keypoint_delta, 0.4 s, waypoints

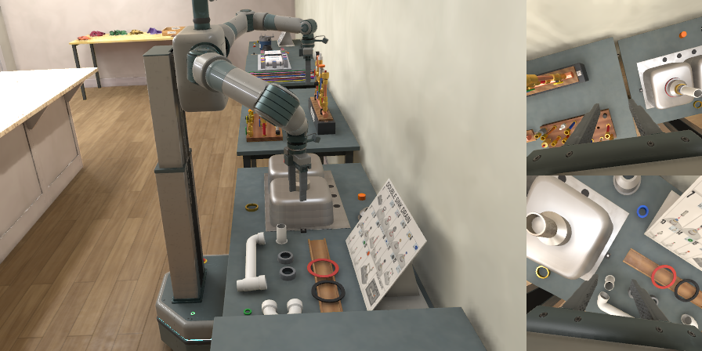R 94 786 1545, 0 100 0, 39 0 -92, 75. L 204 557 2349, 0 100 0, -10 0 -99, 67. Base. Camera 984, -2 42 91, 100 4 0

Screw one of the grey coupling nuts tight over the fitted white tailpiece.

R449599374475500482528499515 L500500500 B500500500
